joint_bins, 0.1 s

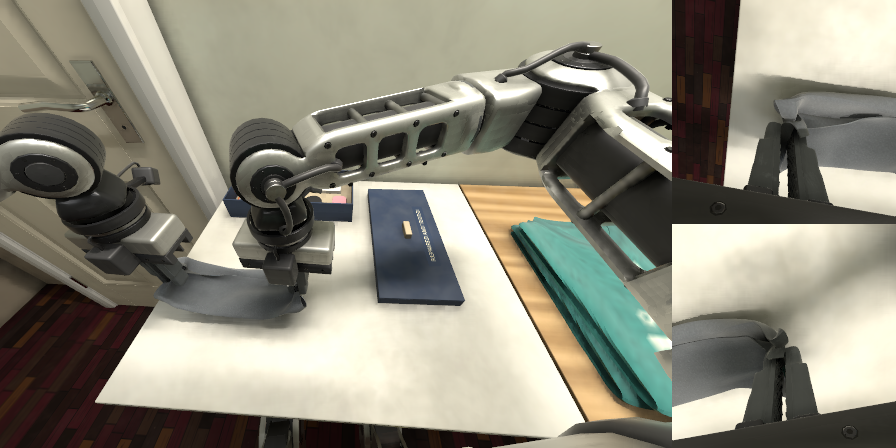R joints 98 10 -93 113 -84 85 -66, 298 31 69, 0 0 -100, -20 -98 0, 5. L joints 111 63 -110 130 97 -83 54, 333 227 69, 0 0 -100, -20 -98 0, 8. Torso joints 288. Base. Head -6 46. Camera 120 -8 382, 69 -7 -72, -11 -99 0

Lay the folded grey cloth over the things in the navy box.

132 130 133 125 134 133 124 10 132 126 133 124 136 122 126 9 128 128 128 128 128 128
